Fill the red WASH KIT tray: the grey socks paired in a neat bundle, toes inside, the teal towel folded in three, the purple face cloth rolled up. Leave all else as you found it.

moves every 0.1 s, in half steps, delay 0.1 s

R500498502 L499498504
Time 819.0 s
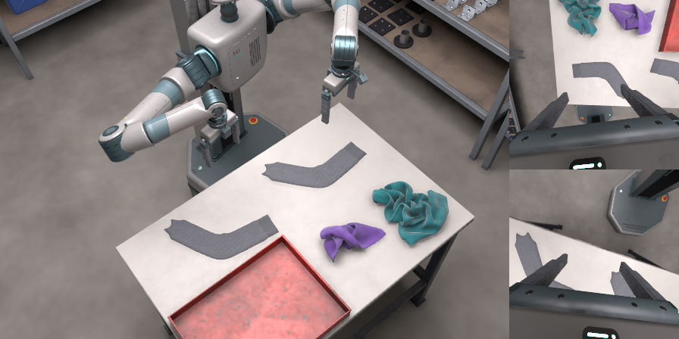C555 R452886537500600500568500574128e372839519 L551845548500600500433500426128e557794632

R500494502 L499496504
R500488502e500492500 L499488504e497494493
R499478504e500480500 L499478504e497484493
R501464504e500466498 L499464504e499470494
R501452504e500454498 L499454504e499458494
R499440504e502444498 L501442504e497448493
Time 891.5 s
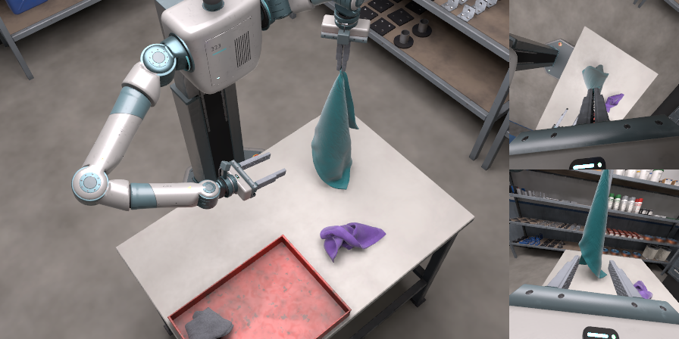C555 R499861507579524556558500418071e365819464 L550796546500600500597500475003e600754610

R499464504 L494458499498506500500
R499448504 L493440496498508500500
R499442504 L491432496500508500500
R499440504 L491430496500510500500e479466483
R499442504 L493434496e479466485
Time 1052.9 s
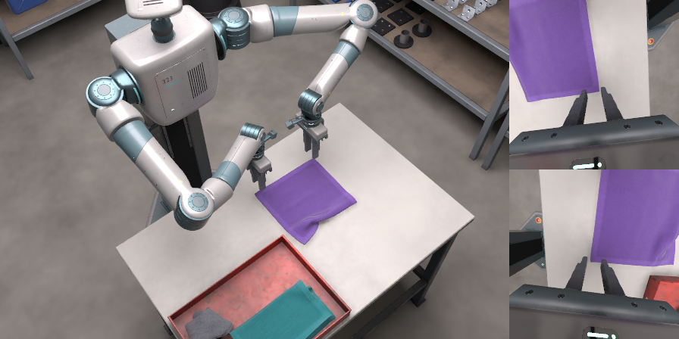C555 R482909518503600495555495417033e438831448 L531909551503600495445506583033e572807618

hold
hold
hold
R498498502
hold
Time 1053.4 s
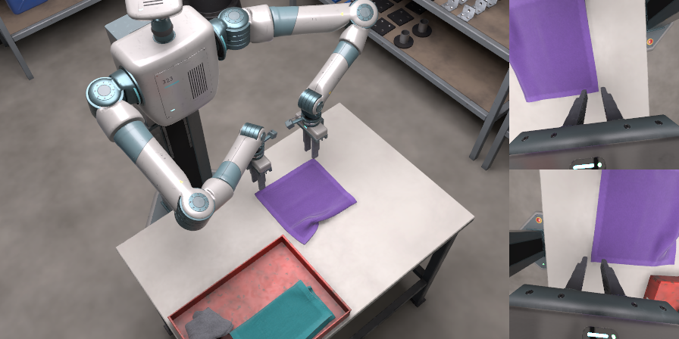C555 R482909518503600496555495417033e438831448 L531909551503600495445506583033e572807618

L496498501
hold
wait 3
R498534500 L498536500
R500568498500498500500 L500568500500498500500
R498586498 L498586500
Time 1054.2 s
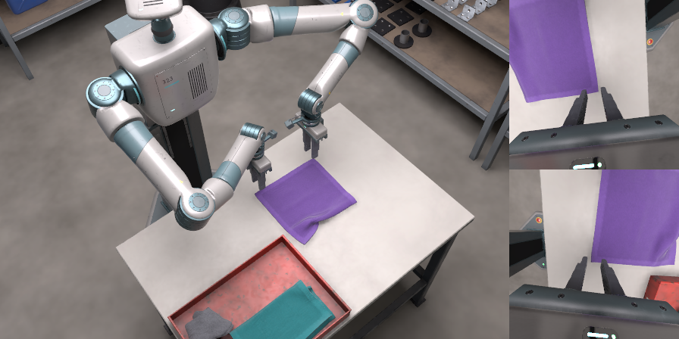C555 R482911518503600496555495417033e438833449 L531911551503600495445506583033e572809617

R499578496 L498576500
R498554498 L498552500
R498530500 L498530502
hold
R498504502
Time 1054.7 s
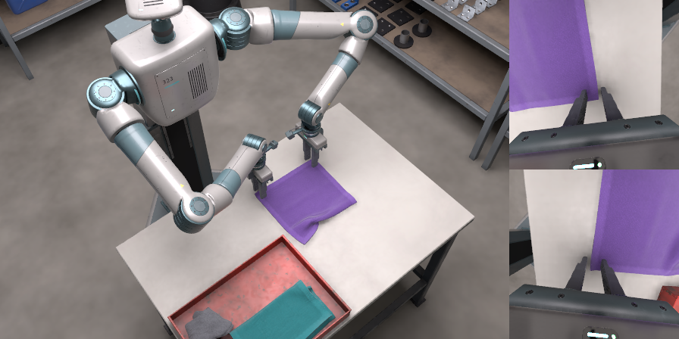C555 R482923518502600496556495417033e436839450 L531923551503600495444505583033e572814614

hold
R498504502500500500467 L498504502502500500466
hold
hold
R496506499
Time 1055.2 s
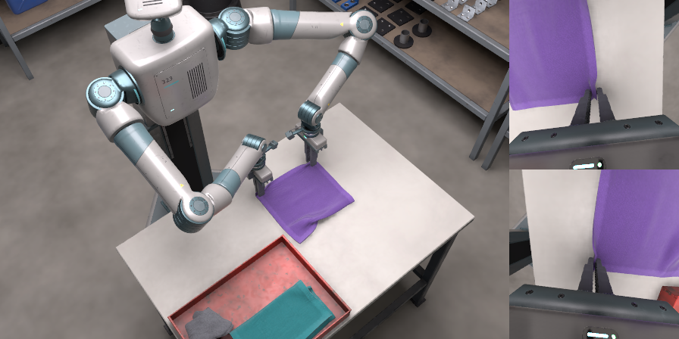C555 R482923518503600495556494417004e436839451 L531923550503600495444506583004e572814614

R496498499502500500500 L497500503
R502466492506500499500 L500466498503500505500
R505426487511500498500 L506426491502500509500e504450517
R510392482513498497500 L507390485501498513500
R508372481513498497500 L507370485501498513500
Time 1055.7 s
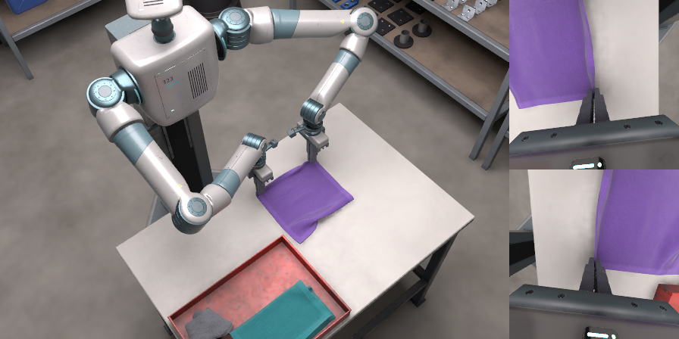C555 R484915516504600499556497417003e435834447 L532915549499600496444503583004e572809616

R508366483509496496500 L504366491500496510500
R507366485507496495500 L501364496498494508500
R509366488505494495500 L500366500498494508500
R506368489503494495500 L500368502499494506500
R504370493503494495500 L497370503497494505500
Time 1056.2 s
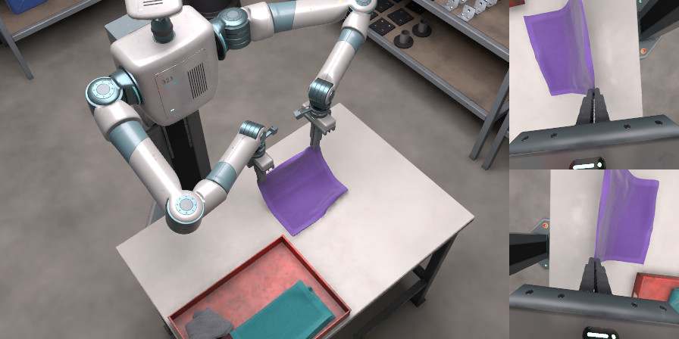C555 R486889513507600505559500419003e433819440 L533889548494600494441501581004e571798626

R499372496501494494500e499414484 L495372505495494505500e485456542
R496376499501496494500e501414488 L492376507495496505500
R495380503499498494500 L492380507496498507500
R492384507497500493500 L492384509496500507500
R492392507497500493500 L492392509
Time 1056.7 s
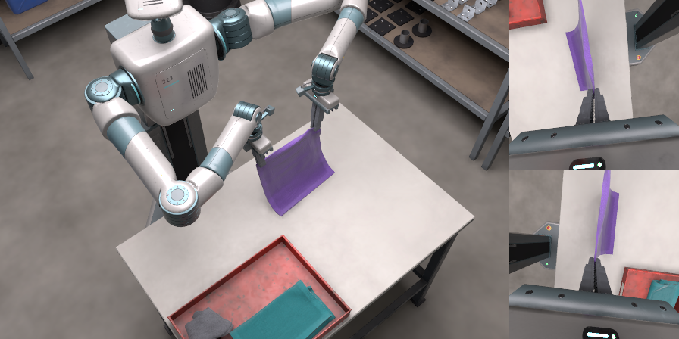C555 R486865513512599505560497420003e433802438 L533865549490599491439501579004e568790634

R493422505 L492422507497500503500
R493456503499500496500
R496482501
hold
L498496500
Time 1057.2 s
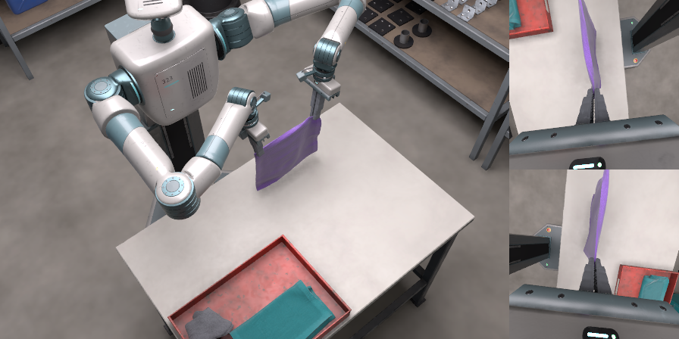C555 R485855513514599504560495420003e433795438 L532855550489599490439501580004e567788637

hold
hold
hold
hold
hold
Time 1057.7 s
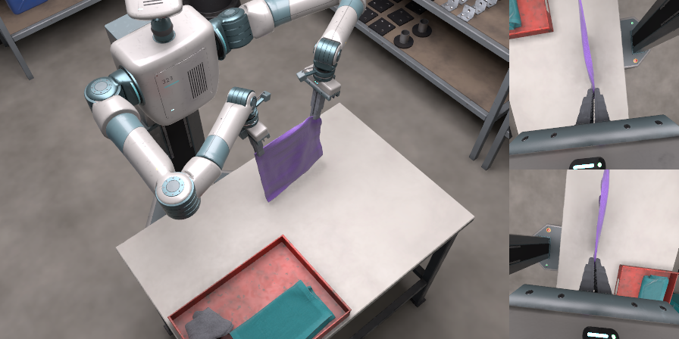C555 R485855514514599504560495420003e433795438 L532855550489599490439501580004e567788637

hold
hold
hold
L498498502500498500500
hold
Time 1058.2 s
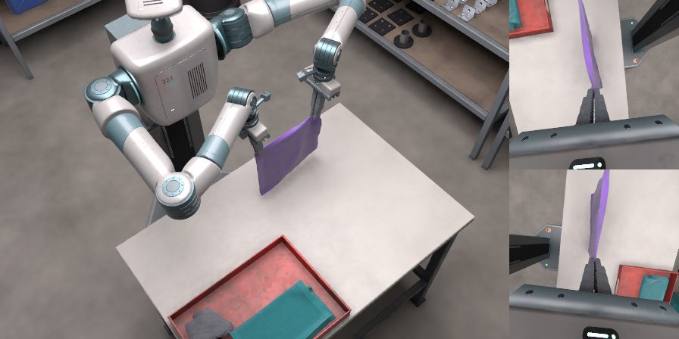C555 R485855513514599504560495420003e433795438 L532855550489599490439501579004e567788637

hold
hold
hold
hold
hold
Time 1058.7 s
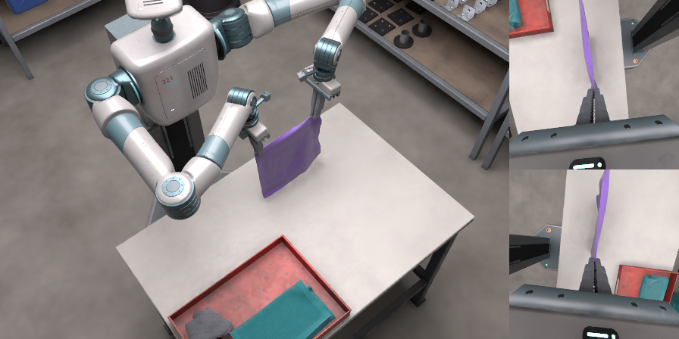C555 R485855514514599504560495420003e433795438 L532855550488599490439501579004e567788637

hold
hold
hold
hold
hold
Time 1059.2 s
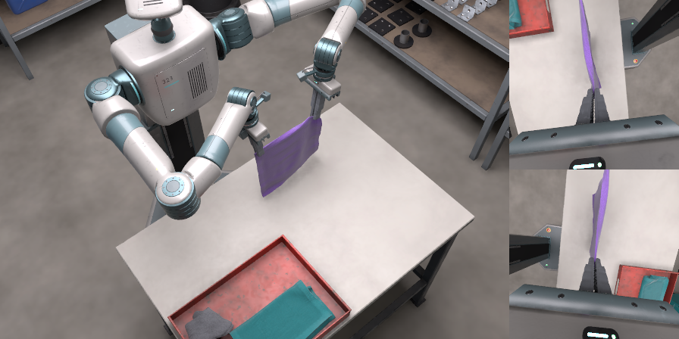C555 R485855514514599504560495420003e433795438 L532855550488599490439501579004e567788637

hold
hold
hold
hold
hold
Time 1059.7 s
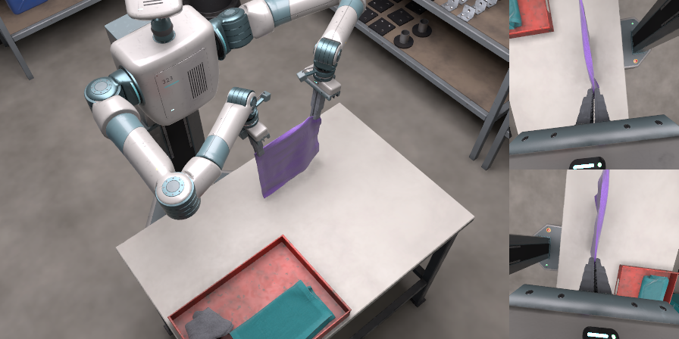C555 R485855513514599504560495420003e433795438 L532855550488599490439501579004e567788637

hold
hold
hold
hold
hold
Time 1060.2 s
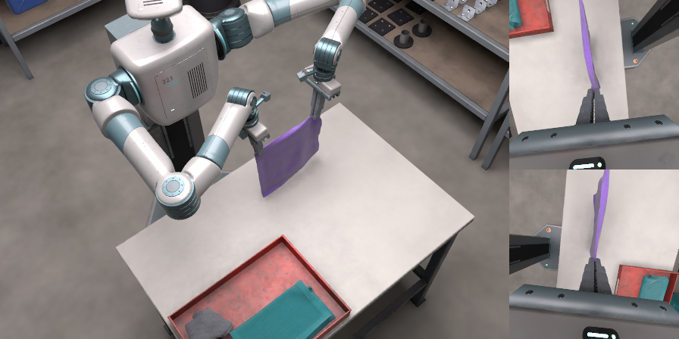C555 R485855513514599504560495420003e433795438 L532855550488599490439501579004e567788637

hold
hold
hold
hold
hold
hold
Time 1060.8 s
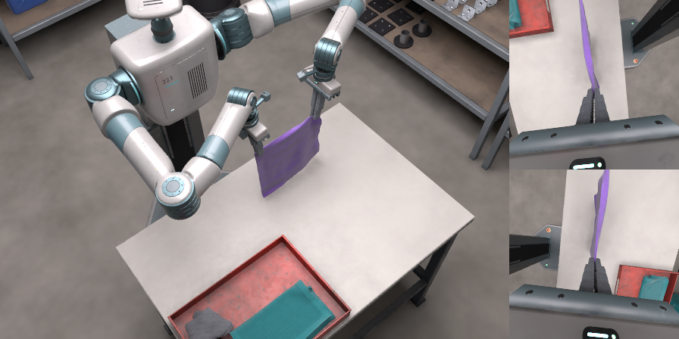C555 R485855513514599504560495420003e433795438 L532855550488599490439501579004e567788637

hold
hold
R521502468 L521502468498500498500
R544506436 L547510434495498493500
R564520409498500500500 L566526410494498491500
R570536400497500497500 L572544401494498491500e522500425
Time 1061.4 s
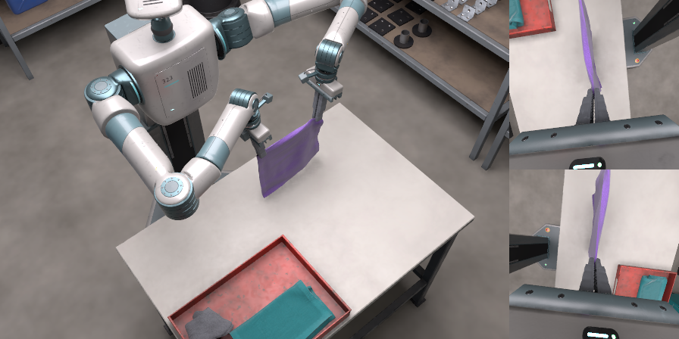C555 R489856509514599504560495420003e431797436 L536856544490599488439503579004e569788631

R567554404 L569560406493498492500e519504428
R564566411495500495500 L566574412493498494500e517512428
R558580418 L562584419e515518428
R558588420 L559592423
R556596422 L557598424
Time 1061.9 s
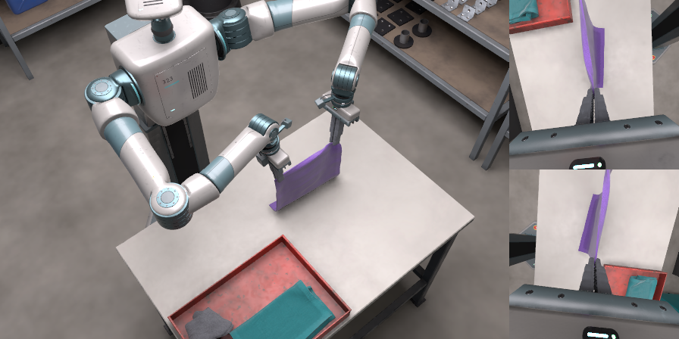C555 R503868491515599503560493420003e428805434 L550869527493599486438507578004e573790617

R555600424 L555600424
R553602425 L555602426
R552602427 L555602426
R552602427 L554602428
R550598431 L551598431e499542416
